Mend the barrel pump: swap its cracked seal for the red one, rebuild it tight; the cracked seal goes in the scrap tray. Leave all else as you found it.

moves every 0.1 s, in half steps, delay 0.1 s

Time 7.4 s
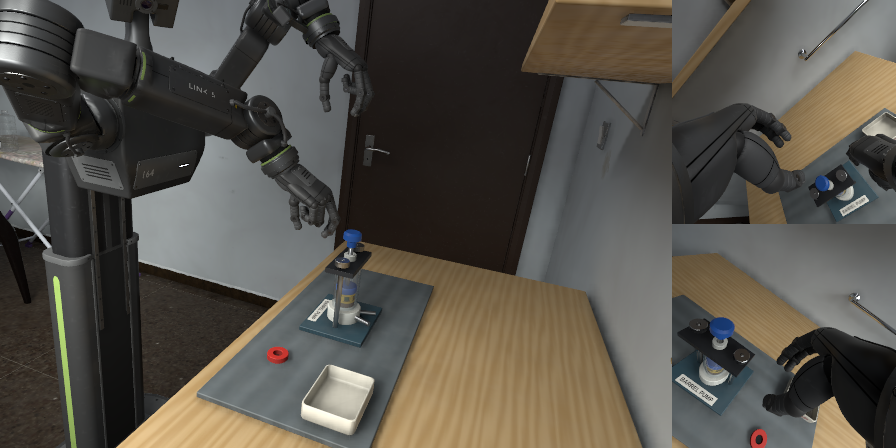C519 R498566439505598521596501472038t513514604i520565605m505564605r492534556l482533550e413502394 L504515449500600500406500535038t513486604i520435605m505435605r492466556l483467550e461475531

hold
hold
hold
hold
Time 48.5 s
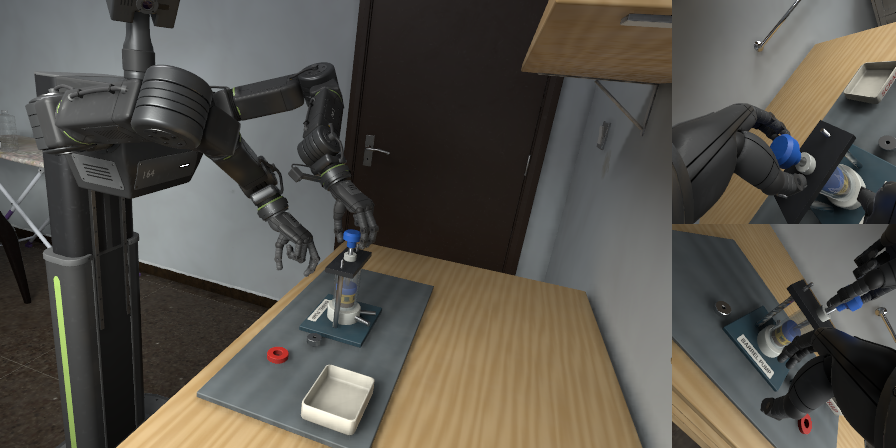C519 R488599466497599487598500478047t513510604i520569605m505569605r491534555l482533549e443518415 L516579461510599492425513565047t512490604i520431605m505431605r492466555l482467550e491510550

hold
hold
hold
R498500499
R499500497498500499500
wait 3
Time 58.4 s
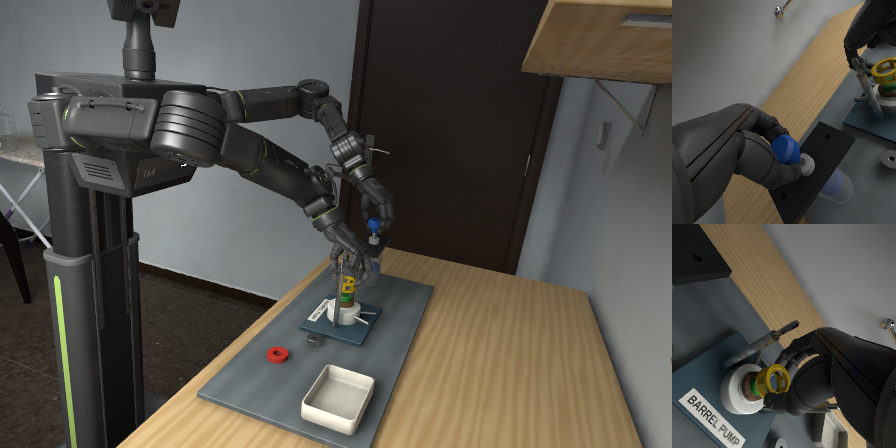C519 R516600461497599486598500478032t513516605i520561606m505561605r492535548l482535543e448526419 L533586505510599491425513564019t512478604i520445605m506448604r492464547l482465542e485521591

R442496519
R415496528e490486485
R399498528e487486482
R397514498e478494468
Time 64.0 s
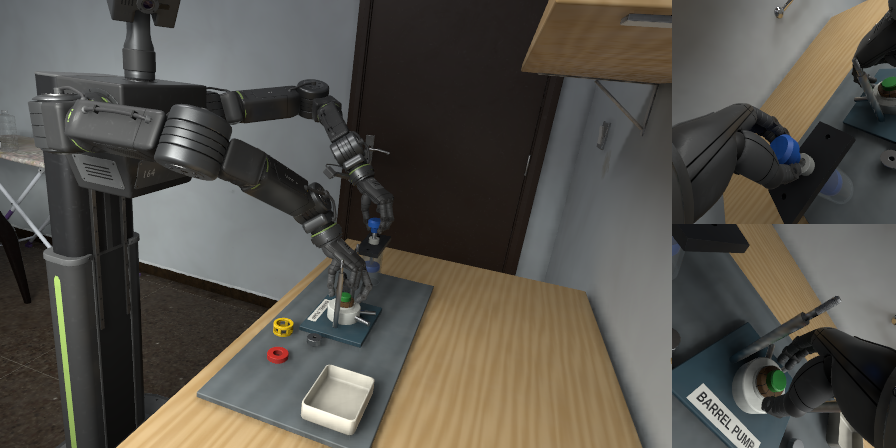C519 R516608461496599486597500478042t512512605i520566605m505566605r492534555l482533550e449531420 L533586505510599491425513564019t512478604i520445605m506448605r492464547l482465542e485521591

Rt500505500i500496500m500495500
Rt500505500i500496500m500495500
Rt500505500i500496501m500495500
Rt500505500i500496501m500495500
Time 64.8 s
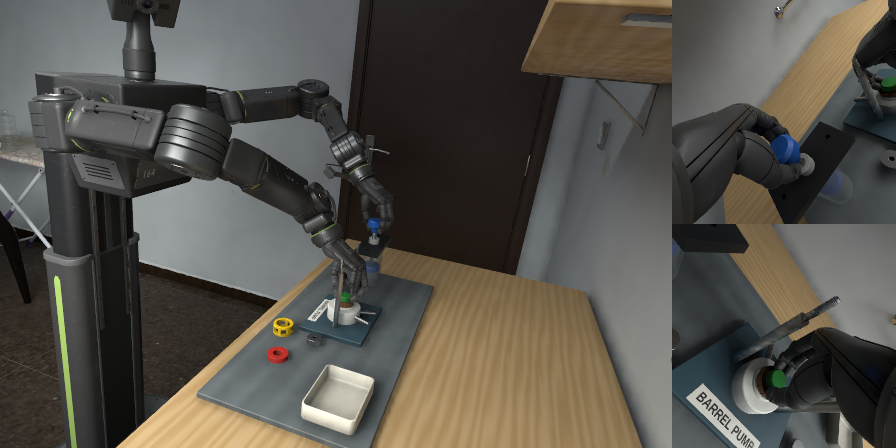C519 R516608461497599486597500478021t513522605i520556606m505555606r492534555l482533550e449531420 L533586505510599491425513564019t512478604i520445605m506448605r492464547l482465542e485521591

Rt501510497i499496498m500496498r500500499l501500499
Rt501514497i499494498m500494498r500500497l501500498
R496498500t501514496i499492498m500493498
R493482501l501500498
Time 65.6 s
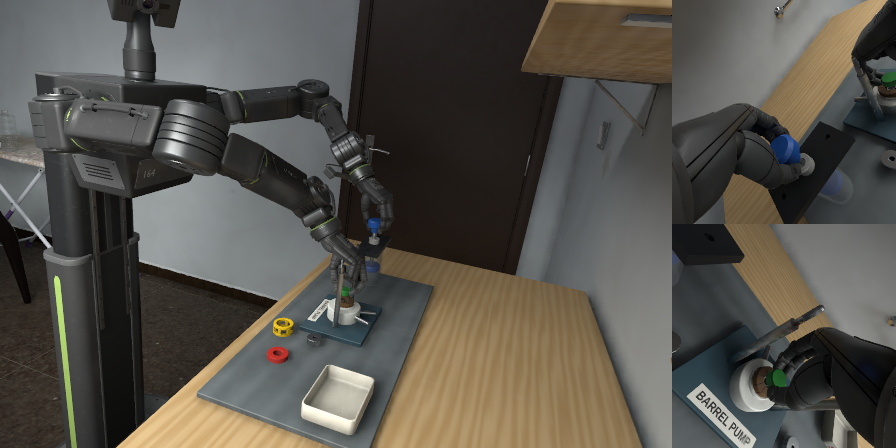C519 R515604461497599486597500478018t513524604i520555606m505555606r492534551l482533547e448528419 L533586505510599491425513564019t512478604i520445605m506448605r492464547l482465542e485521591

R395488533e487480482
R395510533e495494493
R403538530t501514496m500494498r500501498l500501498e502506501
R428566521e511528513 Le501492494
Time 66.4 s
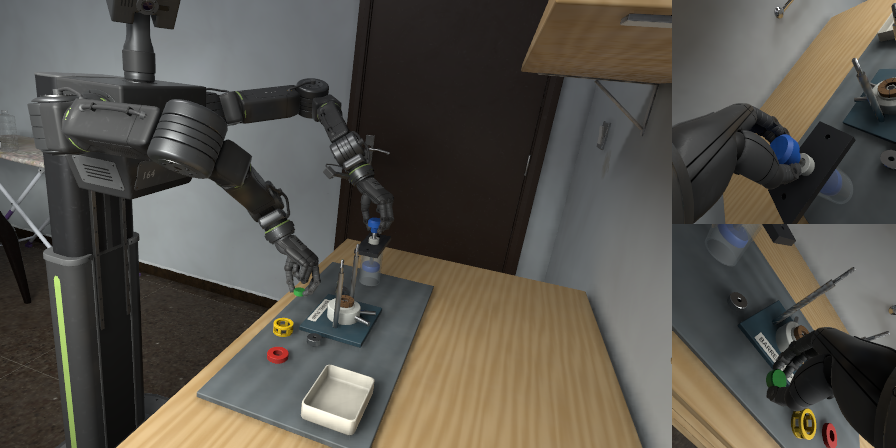C519 R492614469497599486597500478018t513523605i520554606m505554605r492534548l482534543e448531419 L533586505510599491425513564019t512478604i520445605m506448605r492464547l482465542e485520590

hold
hold
R496502498
hold
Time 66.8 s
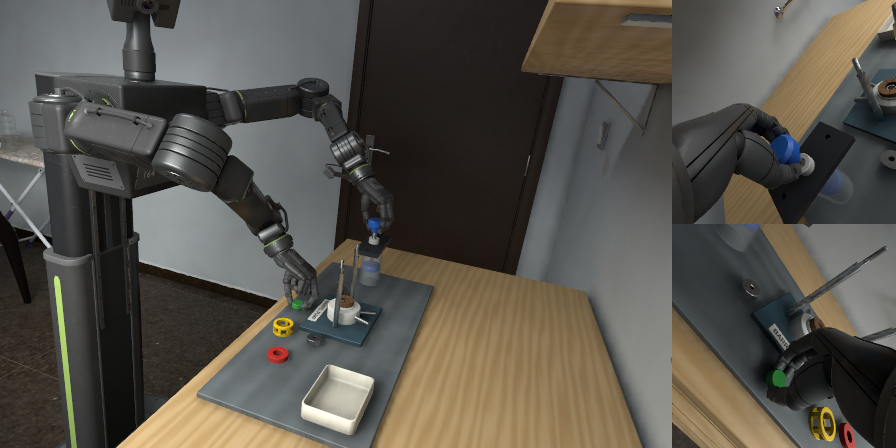C519 R491620469496599486597500478018t513523605i520554606m505554605r491535547l482535543e449535420 L533586505510599491425513564019t512478604i520445605m506448605r492464547l482465542e485520590

hold
Rt501509498i499495499m500496499r500501500
Rt500502500i500499500m500499500r500501500
Rt500499500i500501500m500501500r500499500
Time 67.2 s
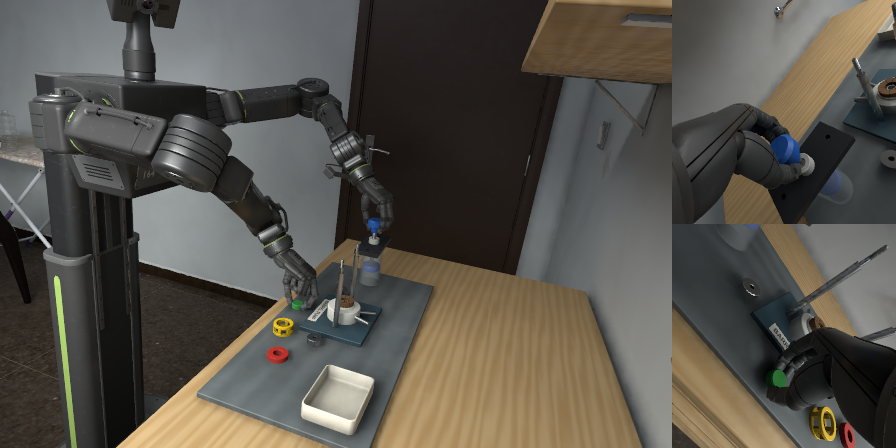C519 R491620469496599486597500478019t513523605i520555606m505555606r491535547l482535543e449535420 L533586505510599491425513564019t512478604i520445605m506448605r492464547l482465542e485520590

R498498499t500499500i500501500m500501500r500499500
Rt500498500i500502500m500502500
Rt500498500i500503500m500503500
Rt500494500i500507500m500507500r500500501l500500501
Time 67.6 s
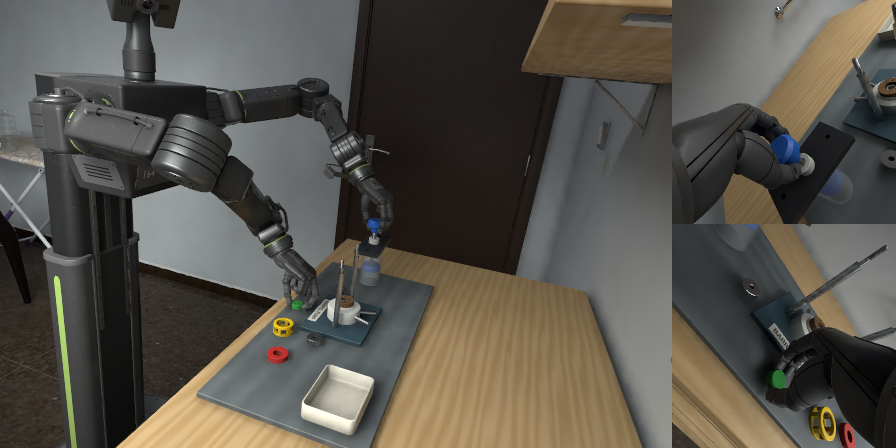C519 R492620469496599486597500478023t512521605i521556606m505556606r491535547l482535543e449535420 L533586505510599491425513564019t512478604i520445605m506448605r492464547l482465542e485520590

Rt500489500i500511500m500511500l500499503
Ri499510499r500499505
Rm500506499r500499504l501498503
Rl501499503
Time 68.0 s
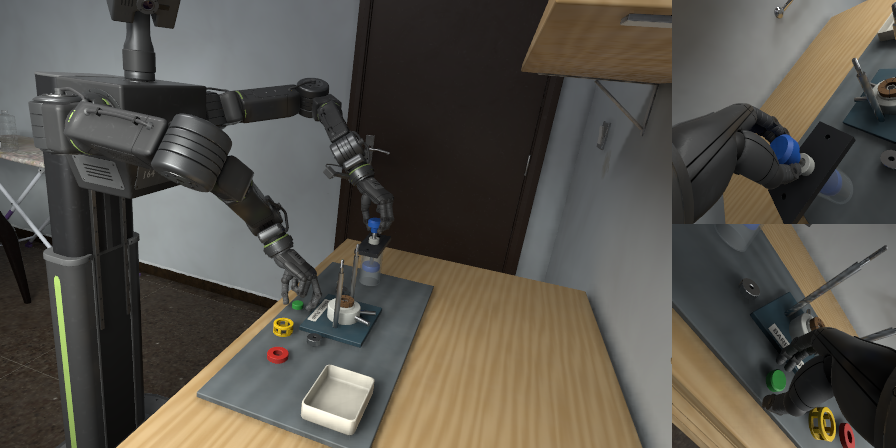C519 R492620469496599486597500478042t512512605i520567606m505567606r492534549l481534546e449535420 L533586505510599491425513564019t512478604i520445605m506448605r492464547l482465542e485520590

Rr500500502l501499502
hold
R496498500i500499500r500500502l500500501
R496488500r500500502l500500501
R496464498l500500501
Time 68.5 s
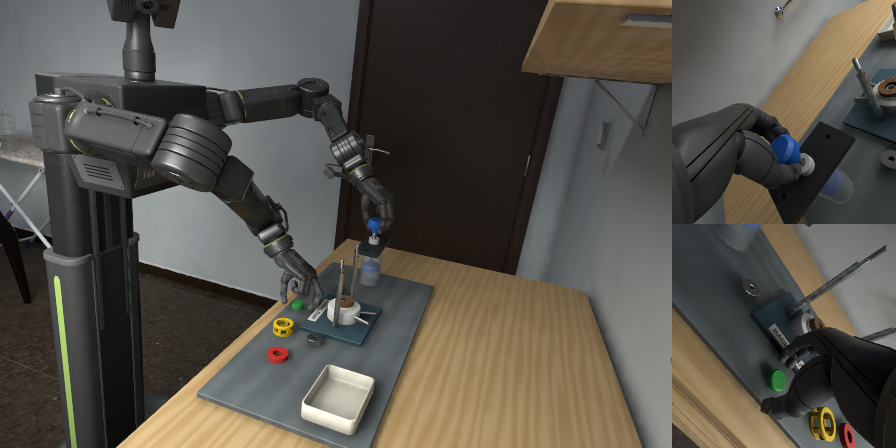C519 R492620469496599486597500478047t512509605i520569605m505569605r492534554l482532549e449535420 L533586505510599491425513564019t512478604i520445605m506448605r492464547l482465542e485520590

R504438497r500500501
R518416496e491442491
R537414490
R559436482
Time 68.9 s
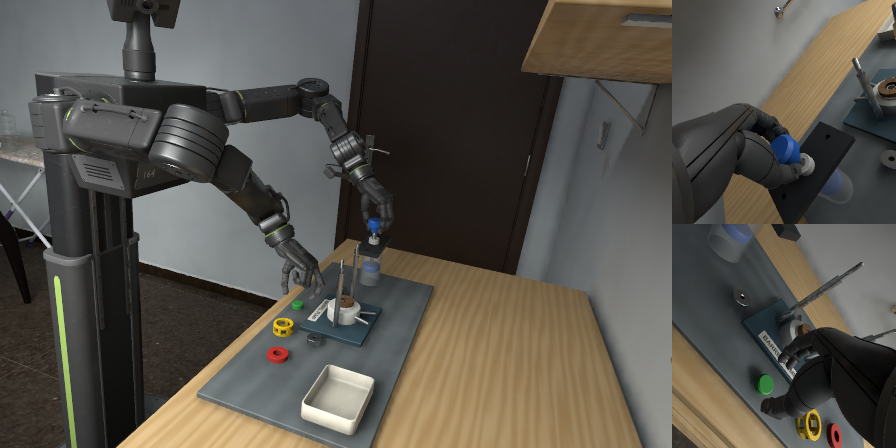C519 R492612469497599486597500478047t512509605i520568605m505569605r492534555l482532550e448530418 L533586505510599491425513564019t512478604i520445605m506448605r492464547l482465542e485520590

R578464473
R587488467e506502510
R587500464e508512511
R578512469
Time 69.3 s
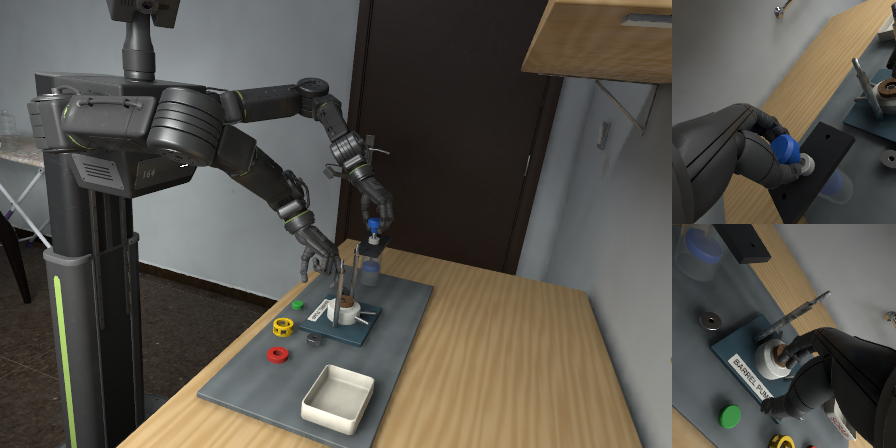C519 R504604465496599486597501478047t512509605i520568605m505569605r492534555l482532550e447525419 L533586505510599491425513564019t512478604i520445605m506448605r492464547l482465542e485520590

R563522474e509542509
R540532485e504550502
R519536490
R505526496
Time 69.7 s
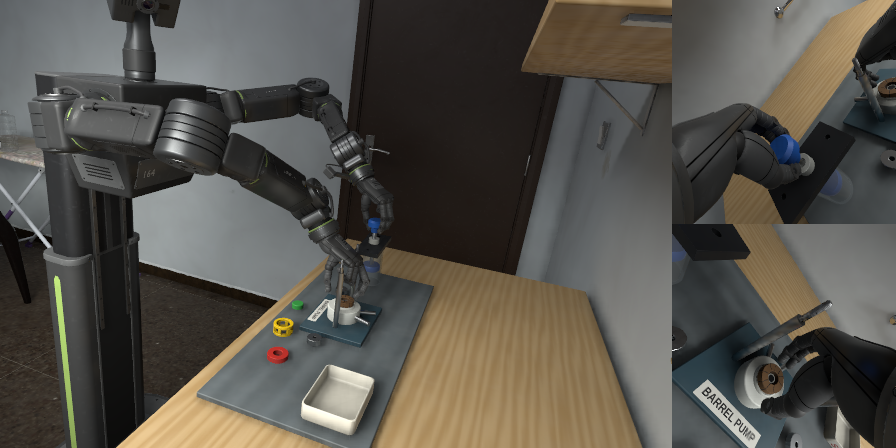C519 R515607461496599487597501478047t512509605i520568605m505569605r492534555l482532550e449530420 L533586505510599491425513564019t512478604i520445605m506448605r492464547l482465542e485520590

R499514497
hold
hold
hold
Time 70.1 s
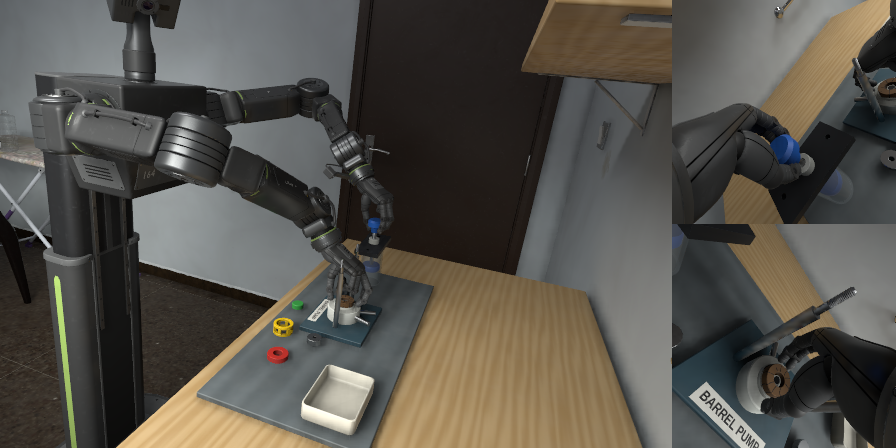C519 R516611461496599486597501478047t512509605i520568605m505569605r492534555l482532550e449534420 L533586505510599491425513564019t512478604i520445605m506448605r492464547l482465542e485520590

Ri500499500m500499500
Rt500504499i500495500m500495500
hold
Rt500505500i500496500m500495500
Rt500504500i500496500m500495500
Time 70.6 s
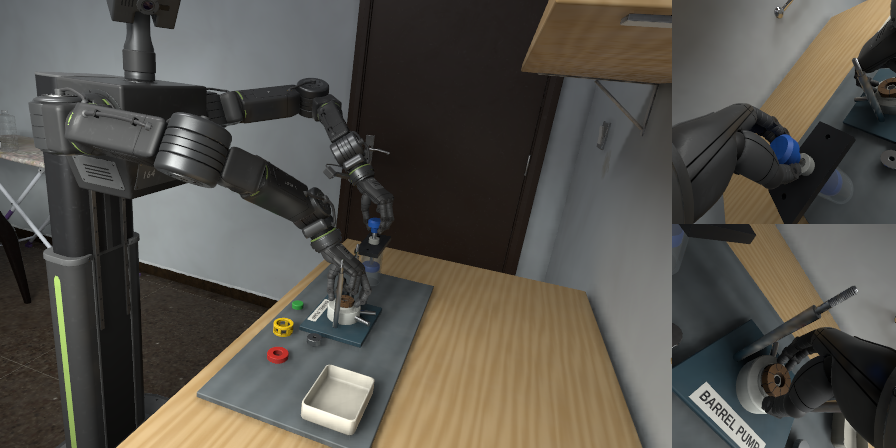C519 R516611461496599486597500478040t512512604i520565605m505565605r492534555l482532550e449534420 L533586505510599491425513564019t512478604i520445605m506448605r492464547l482465542e485520590

Rt500504500i500496500m500495500
Rt500504500i500496500m500495500
Rt500501500i500501500m500499500
Rt501513498i500495499m500495498r500500499l500501499
Rt502524493i499489497m500489496r500500497l501501498
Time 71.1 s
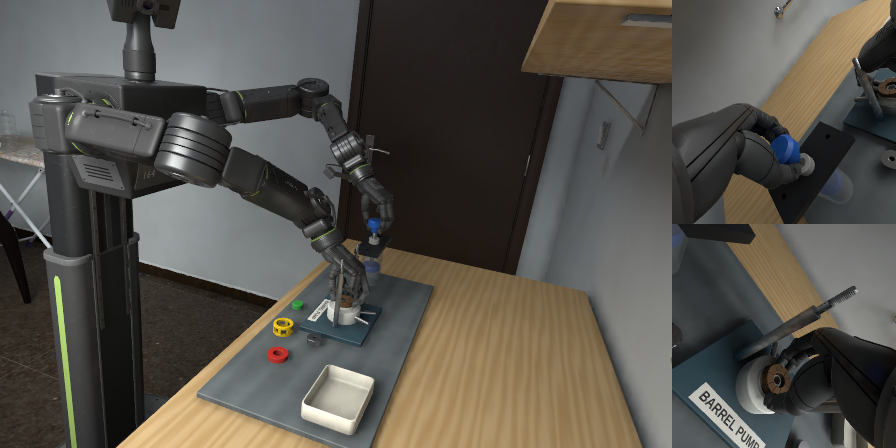C519 R516611461496599486597500478033t512516604i520561605m505561605r492534555l482532550e449534420 L533586505510599491425513564019t512478604i520445605m506448605r492464547l482465542e485520590

Rt503531489i498485496m500485494
R497494501i498485496r500500498l501500498
R497488501t504532488i498483496m499483494r500500498l500500498
R497482501t504533487i498482495m499482493r500500498l500500498
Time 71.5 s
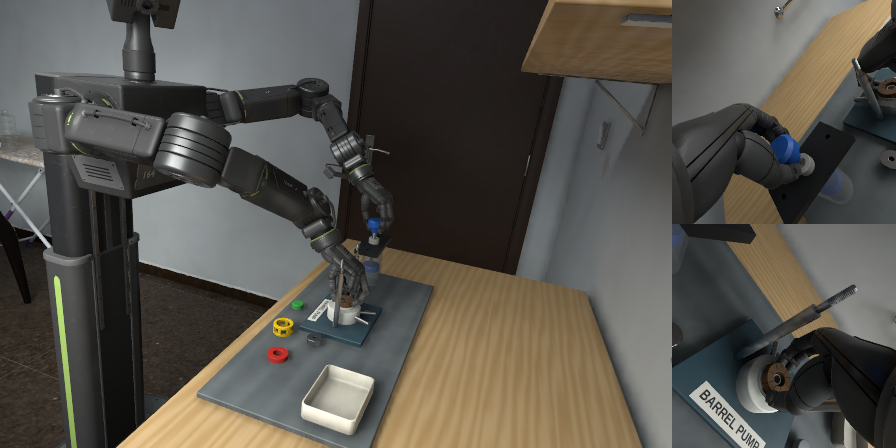C519 R516611461496599486597500478029t512519604i520560605m505560605r492534552l483533547e449534420 L533586505510599491425513564019t512478604i520445605m506448605r492464547l482465542e485520590

R498478499r500500498l500500498
R496480498r500500498
Rr500500498l500501498
Rr500501498
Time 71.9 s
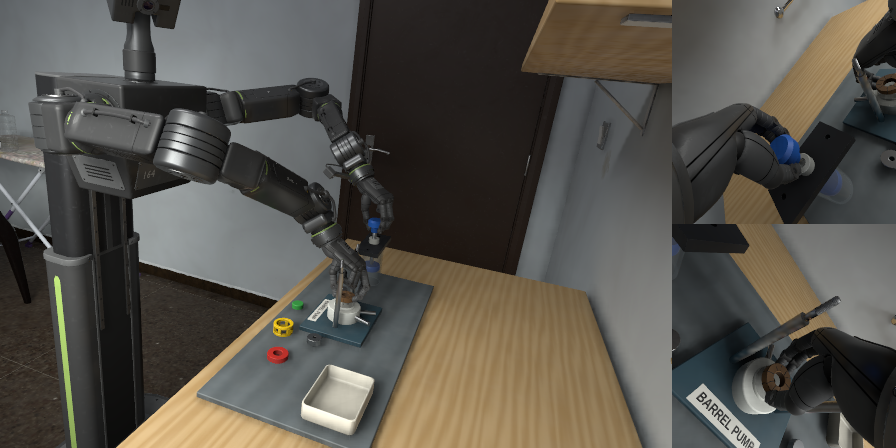C519 R516608461497599486597500478028t512519604i520560605m504559605r492533550l482533545e448532420 L533586505510599491425513564019t512478604i520445605m506448605r492464547l482465542e485520590

hold
hold
hold
R468490510r500501499l500501499
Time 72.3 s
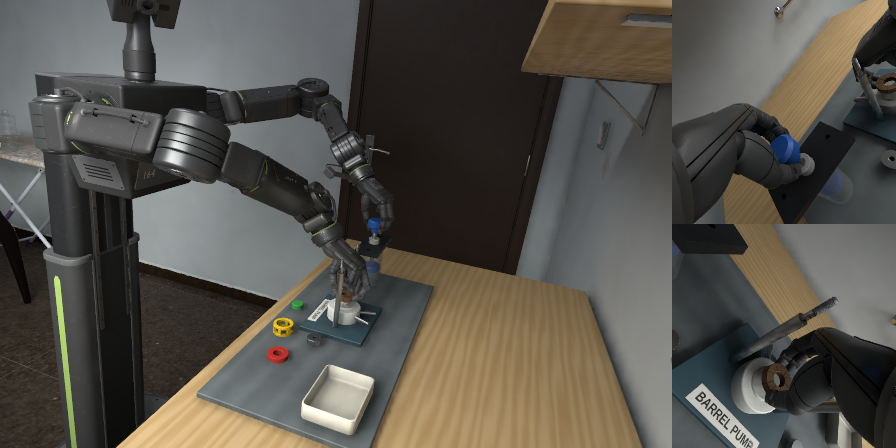C519 R516608461496599486597500478028t512519604i520560605m504559605r492534548l482534544e448532420 L533586505510599491425513564019t512478604i520445605m506448605r492464547l482465542e485520590

R437484521t503529490i498484496m501486495
R407476530t503526491i499486496m501487495e485476476
R394474526501504498500t502524493i499487497m500489496r499501499e484470476
R397478489500518500500t502522493i499488497e481454476
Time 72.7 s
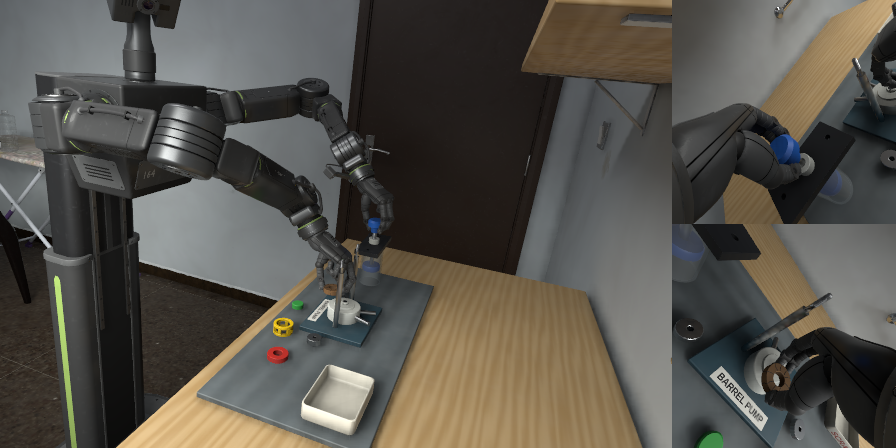C519 R507605464497599487598500478029t513518604i520560605m505559605r492535547l482535543e447530417 L533586505510599491425513564019t512478604i520445605m506448605r492464547l482465542e485520590

R411484446500532500500t502521494i498489497m500490497e473444470
R430492409499544502500t502520494e467444464
R450498390500550500500t502519495i498490498m500491497e464462461
R472502381500552500500e462482455
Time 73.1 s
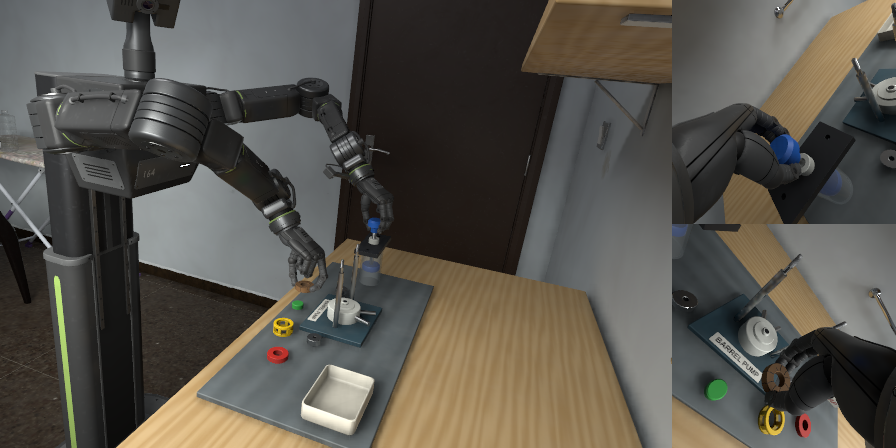C519 R494603456495599487593500462029t513518604i520560605m505560605r491536547l482535543e443523413 L533586505510599491425513564019t512478604i520445605m506448605r492464547l482465542e485520590

R492506378500554500500m500491497e467498460
R516508380499554502500t501518495
R533512382499552502500
R546514382499552502500
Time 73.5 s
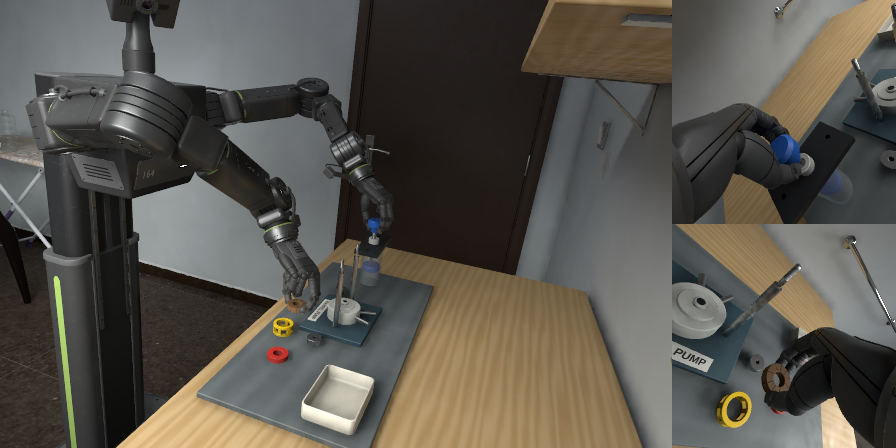C519 R493604437492599490578500437029t513518604i519560605m505560605r491536547l482535543e438521406 L533586505510599491425513564019t512478604i520445605m506448605r492464547l482465542e485520590

R554514384500552500500t501518496
R557514383498552499500e511532506
R557514383498552499500e518536514
R559514384499552497500e526542523
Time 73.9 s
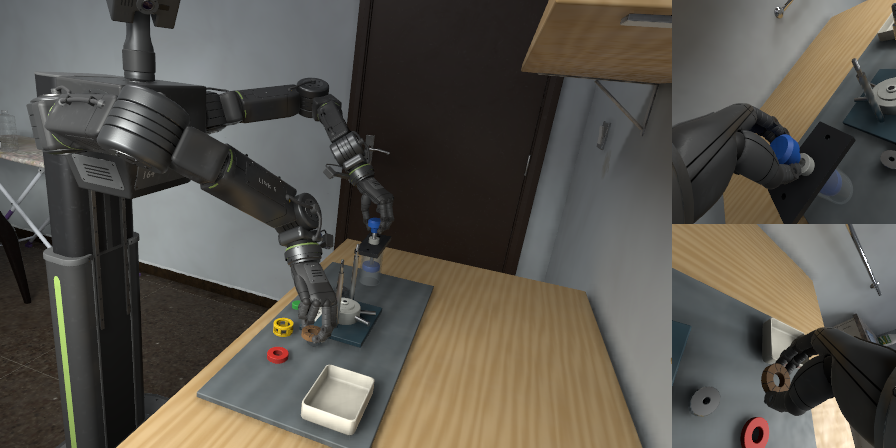C519 R502607419488599493556501417029t513518604i519560605m505559605r491536547l482535543e437525405 L533586505510599492425513564019t512478604i520445605m506448605r492464547l482465542e485520590

R558514386499552497500e532546533
R551514398499546497500
R542510416498538499500
R527506444498526499500
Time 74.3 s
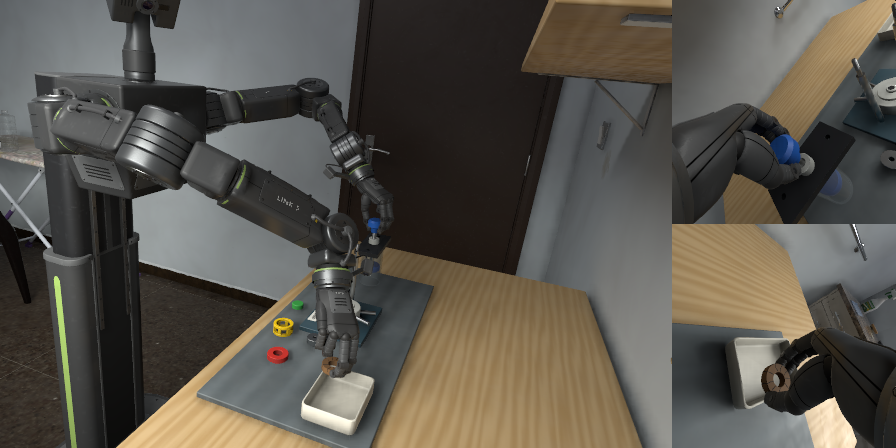C519 R511610401487599496532501405029t513518604i519560605m505559605r491536547l482535543e441531409 L533586505510599492425513564019t512478604i520445605m506448605r492464547l482465542e485520590

hold
hold
hold
hold
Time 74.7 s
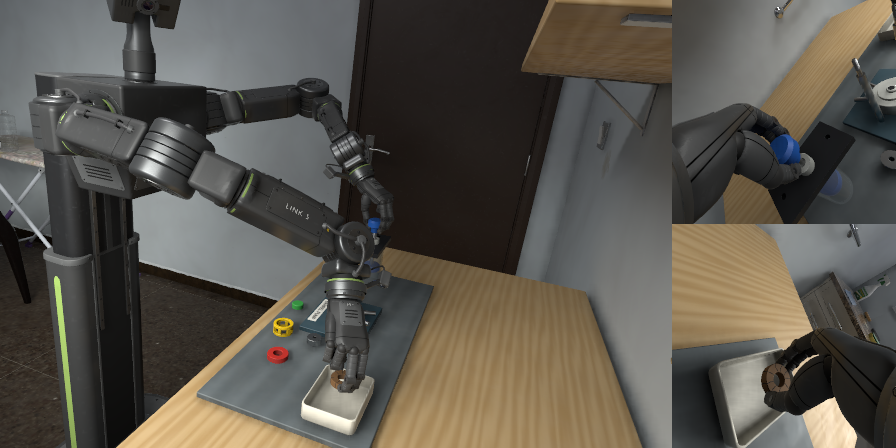C519 R514610396486599497523500403029t513518604i519560605m505559605r491536547l482535543e444536412 L533586505510599492425513564019t512478604i520445605m506448605r492464547l482465542e485520590

hold
hold
hold
R497512501
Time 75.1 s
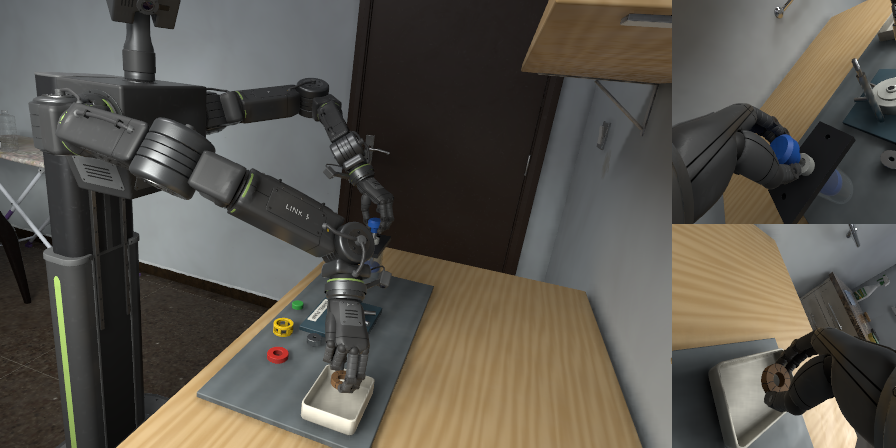C519 R514610396486599497523500403029t513518604i519560605m505559605r491536547l482535543e444536412 L533586505510599492425513564019t512478604i520445605m506448605r492464547l482465542e485520590

R497526501
R497536501
R496538500
R497538501
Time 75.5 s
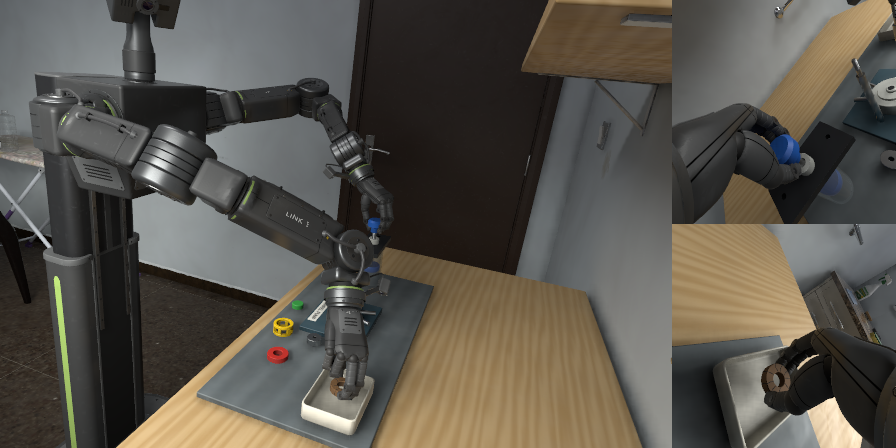C519 R514614396486599497523500403029t513518604i519560605m505559605r491536547l482535543e444538413 L533586505510599492425513564019t512478604i520445605m506448605r492464547l482465542e485520590

R496536500
R497524501
hold
hold
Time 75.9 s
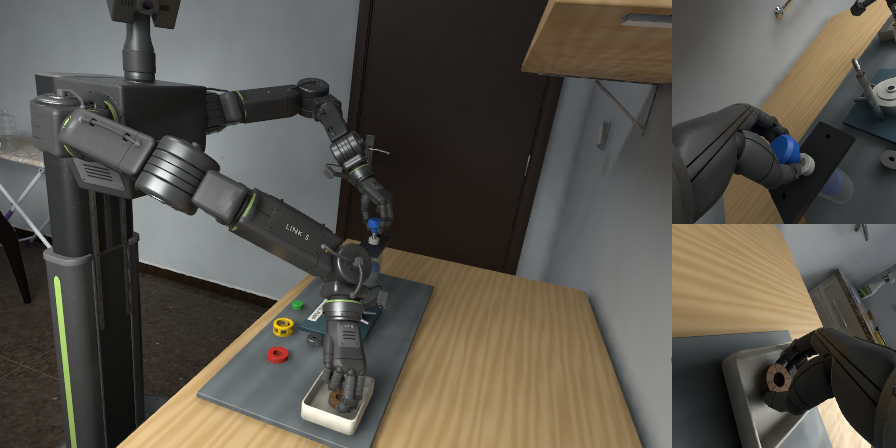C519 R514620396486599497523500403029t513517604i519560605m505559605r491536547l482535543e445542415 L533586505510599492425513564019t512478604i520445605m506448605r492464547l482465542e485520590

hold
hold
Rt500509498i500495499m500496499
R496502500t500501500i501500500m500500501
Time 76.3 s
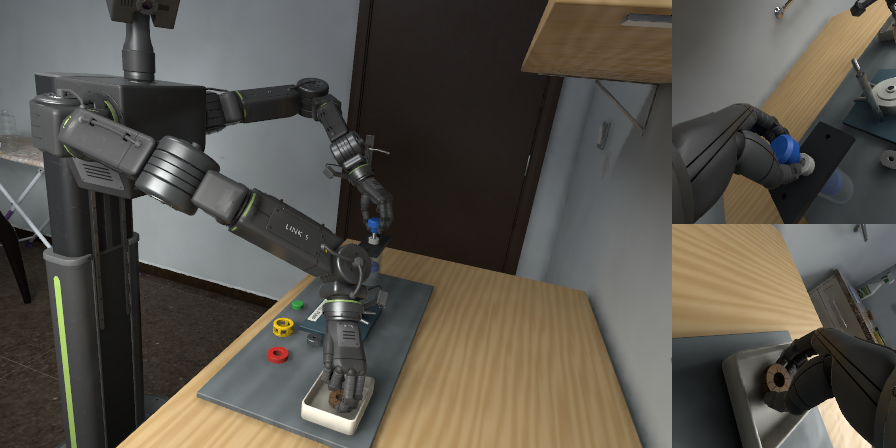C519 R514620396487599496523500403030t513517605i519559605m505559605r491536547l482535543e445542415 L533586505510599491425513564019t512478604i520445605m506448605r492464547l482465542e485520590

Rt500499500i500501500m500501500
Rt500499500i500502500m500502500
Rt500499500i500503500m500502499
Rt500498500i500504501m500503500
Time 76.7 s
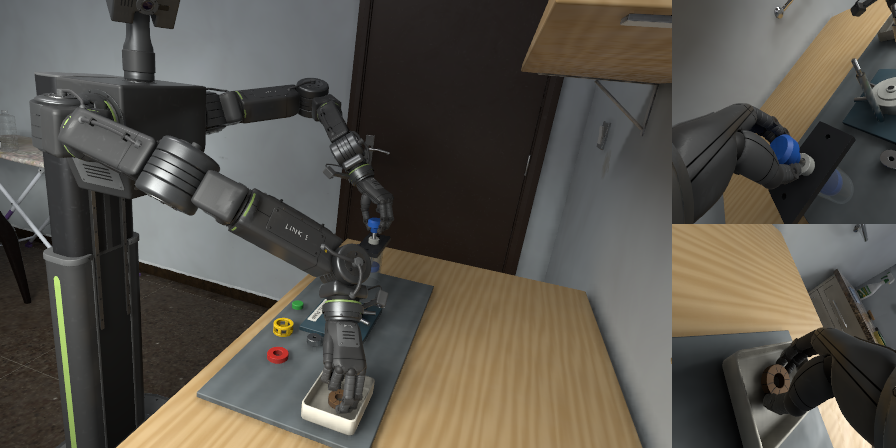C519 R514620396487599496523500403034t512514605i519560605m505561606r491536547l482535543e445542415 L533586505510599491425513564019t512478604i520445605m506448605r492464547l482465542e485520590

Rt500495500i500508501m500506500r500499503l500499503
Ri501509501
Rt500498500i501510500r500499506l501498505
Rt500501500i501509500r500500503l500500503
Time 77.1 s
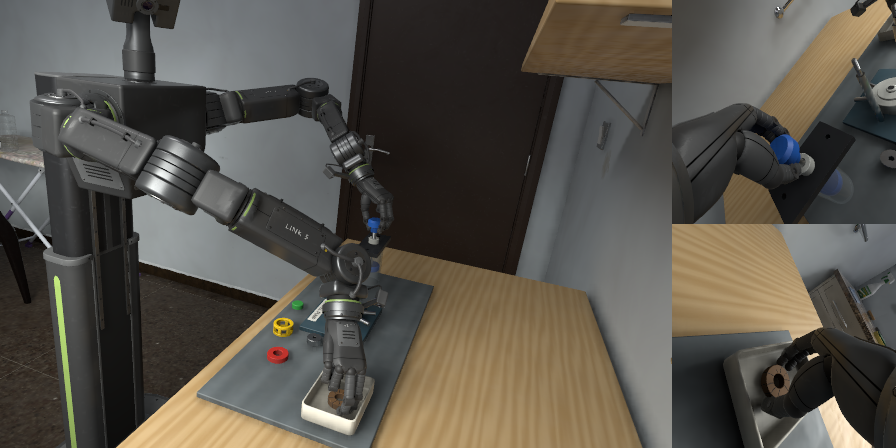C519 R514620396487599496524500403043t512510605i519564605m505567605r491535550l481534545e445542415 L533586505510599491425513564019t512478604i520445605m506448605r492464547l482465542e485520590

Ri501507500r500500502l500500502
R496500500i501505500r500500502l500500501
hold
Ri501502500r500500502l500500501
R496484500i501501500
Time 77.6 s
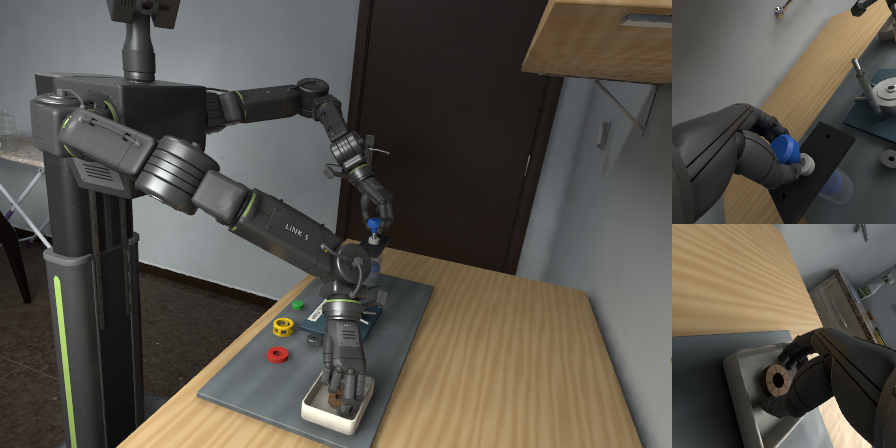C519 R514620396487599496524500403045t512511605i520570605m505567605r491534554l482534548e445542415 L533586505510599491425513564019t512478604i520445605m506448605r492464547l482465542e485520590

R495460502i501500500l501500501
R488438510501496498500i500498500r500499501e487452477
R473426522501488498500i499496500e477434466 Le502496496
R455436538500476500500l500499501
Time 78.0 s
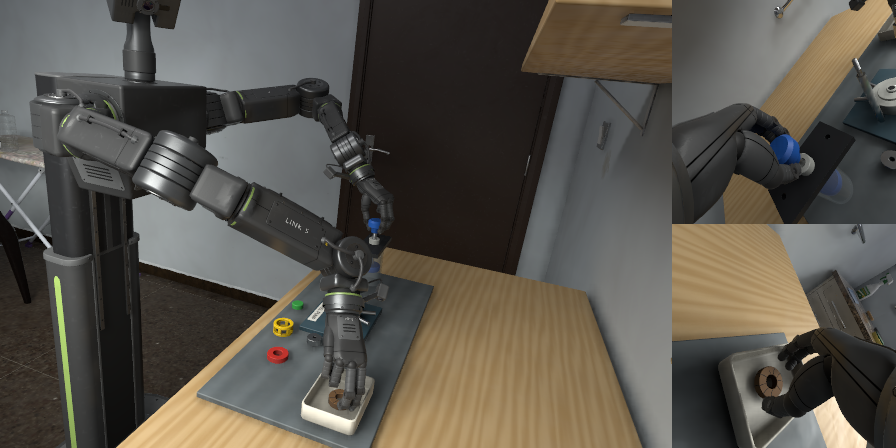C519 R513615397487599497524500403045t512512605i521571605m505567605r491534555l482534549e444539413 L533586505510599492425513564019t512478604i520445605m506448605r492464547l482465542e485520590

R437460555500466500500
R424486571499458502500
R417504581502456501500
R413514583502454501500e467476469
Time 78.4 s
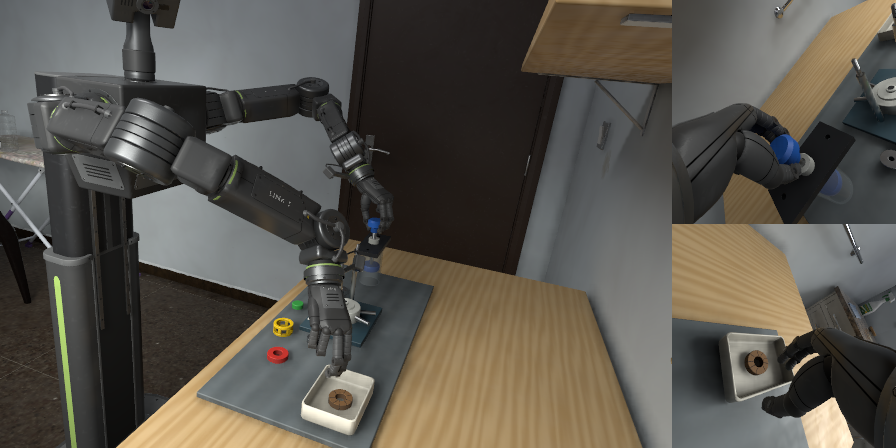C519 R506608404488599494539499408043t512512605i520567605m505567605r491533556l482533550e438529405 L533586505510599492425513564019t512478604i520445605m506448605r492464547l482465542e485519590

R413518583502454501500
R418518579502456501500
R428516568501460503500
R445512553501470503500
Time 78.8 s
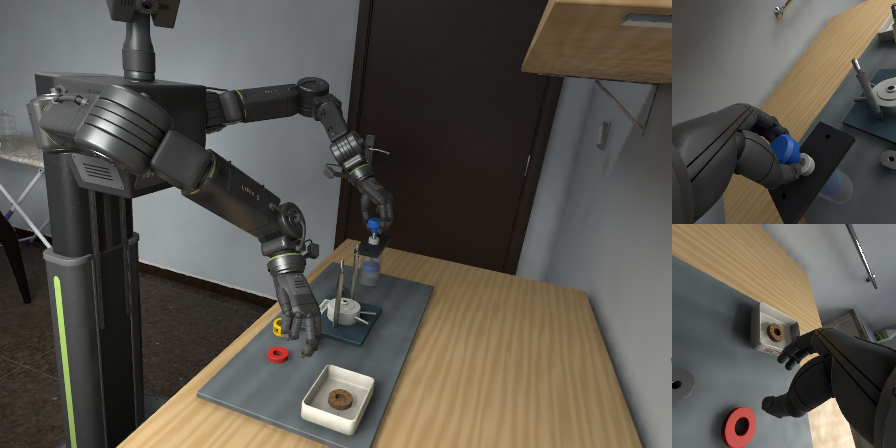C519 R493610417490599491561499420043t512512605i520567605m505567605r491533556l482533550e432525400 L533586505510599492425513565019t512478604i520445605m506448605r492464547l482465542e485519590

hold
R484504514
Lt503489498i500508498m499504499
hold
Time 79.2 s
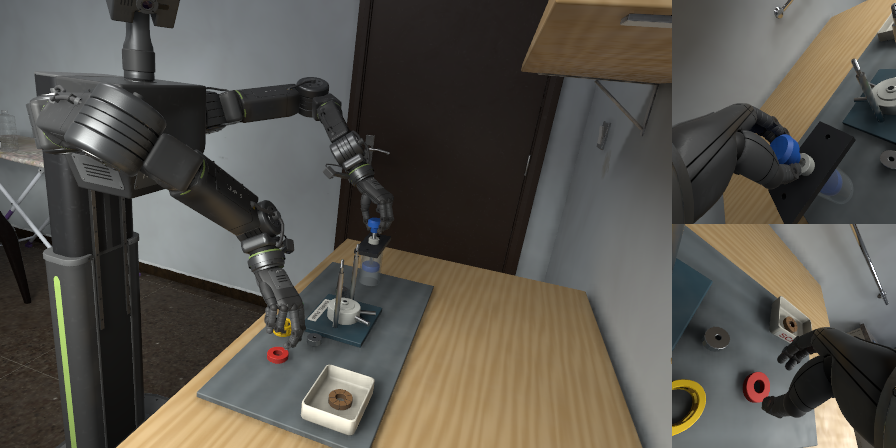C519 R486612423490599490570500429043t512512605i520567605m505567605r491533556l482533550e431525399 L533586505510599492425513564019t512478604i520445605m506448605r492464547l482465542e485519590

hold
hold
R496512503t500499500i500501500m500501500
R498526504t500498500i500502500m500502500e513514509 Lt500489497i498507498m500502499
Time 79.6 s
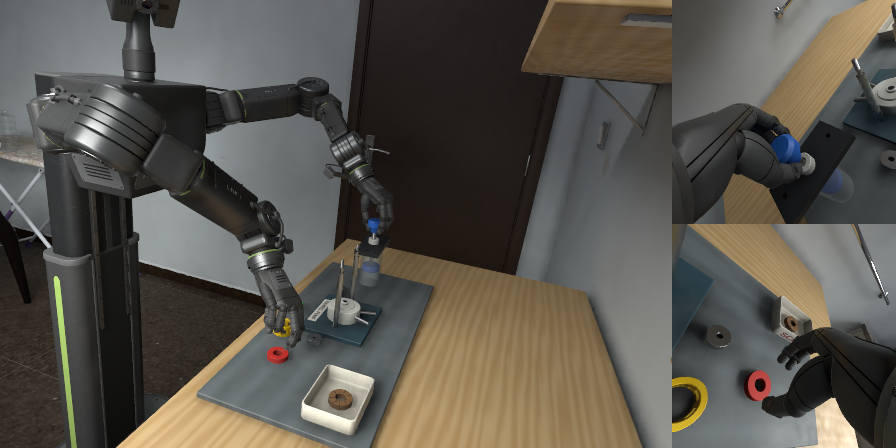C519 R486612424490599490571500429043t512512605i520567605m505567605r491533556l482533550e431525398 L533586505510599492425513564019t514478604i521445605m505449605r492464547l482465542e485519590

R498536504
R497536501
R497534501
R496530500
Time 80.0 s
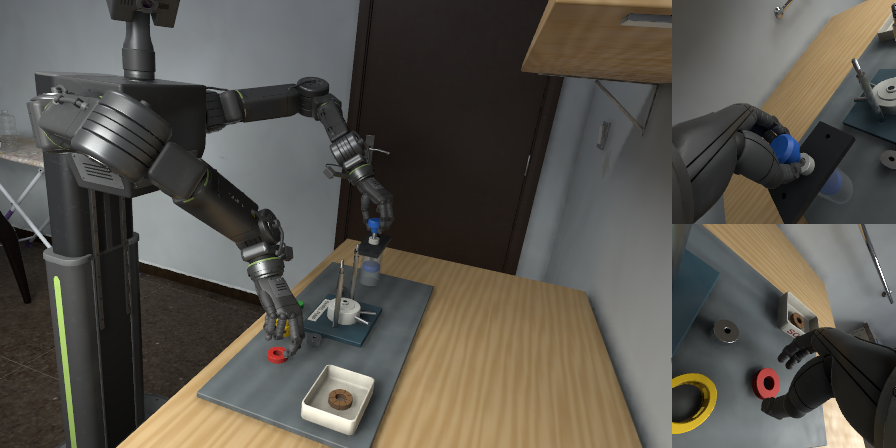C519 R486617424490599490571500429047t512510605i520569605m505569605r491533556l482533550e432528400 L533586505510599492425513564018t513477604i521444605m505449605r492464547l482465542e485519590

R497520501
hold
R497504501
hold
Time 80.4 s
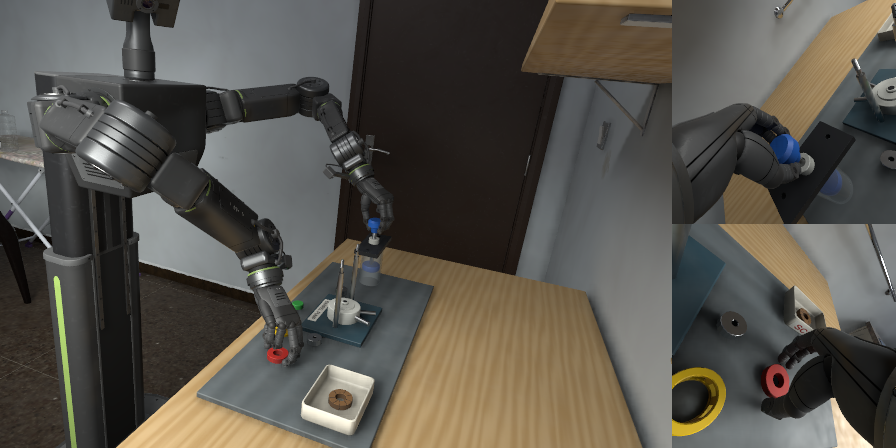C519 R486620424490599490570500429047t512510605i520569605m505569605r491533556l482533550e433531400 L533586505510599492425513564018t513477604i521444605m505448605r492464547l482465542e485519590

hold
Rt500501500i500499500m500499500
Rt500505500i500495500m500495500
hold
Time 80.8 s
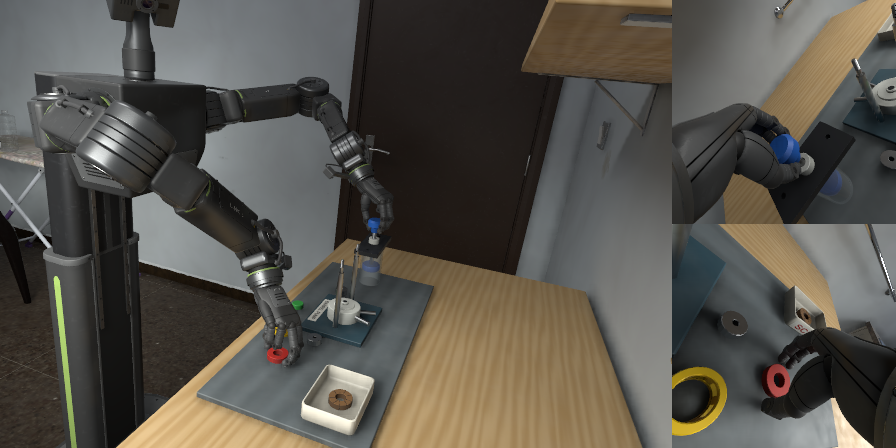C519 R486621424490599490570500429047t512510605i520569605m505569605r491533556l482533550e433531400 L533586505510599492425513564018t513477604i521444605m505448605r492464547l482465542e485519590

Rt500504500m500495500
Rt500504500i500495500m500495500
Rt500504500m500495500
Rt500504500i501500500m500495500
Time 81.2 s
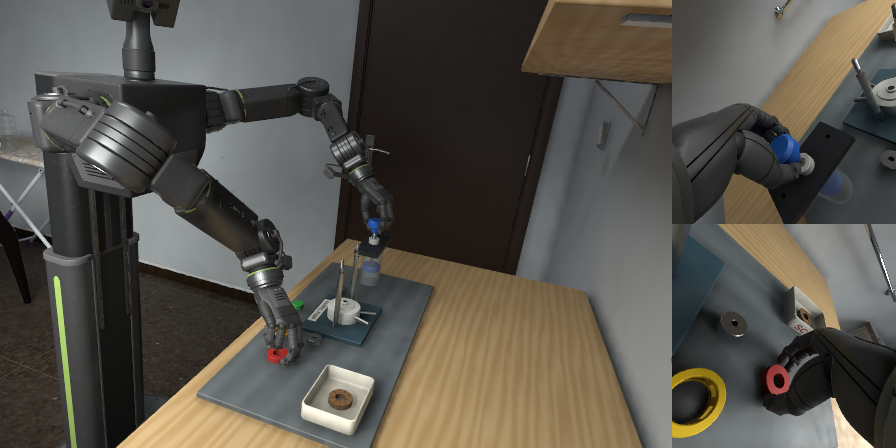C519 R486620424491599490570500429038t512515605i520568605m505563605r491533556l482533550e433531400 L533586505510599492425513564018t513477604i521444605m505448605r492464547l482465542e485519590

Rt500503499i500499500m500498499
Rt501509498i500495499m500496498r500501498l501500498
Rt501514496i499492499m500494497r500500497
Rt501514497i499492499m500492497l501500498
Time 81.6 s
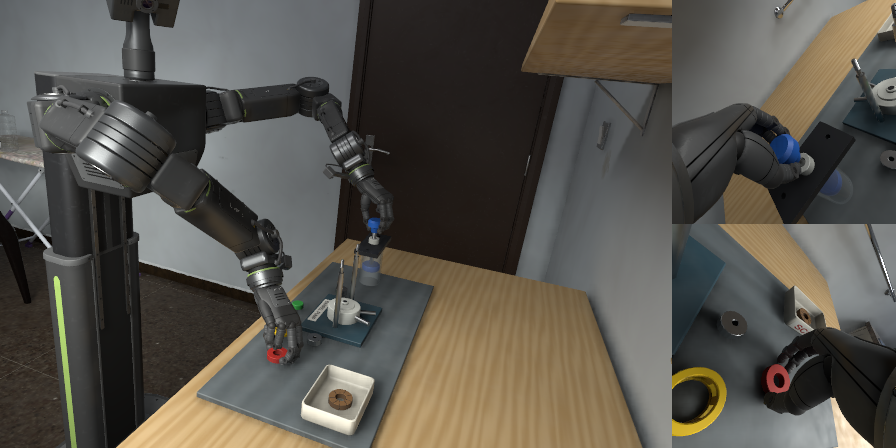C519 R486621424490599490570500429035t513517604i520567605m505562605r491534555l482533550e433531400 L533586505510599492425513564018t513477604i521444605m505448605r492464547l482465542e485519590

R497480501m500489497r500500498l501500498 Li498509498m500504498
R497454501t500512498r500500498l501500498
R500436521500492500500t499509498i500498500m500491498r500500498l500500498e494456499
R503430549500482500500t499509498m500492498r500500498l500500498e505452512
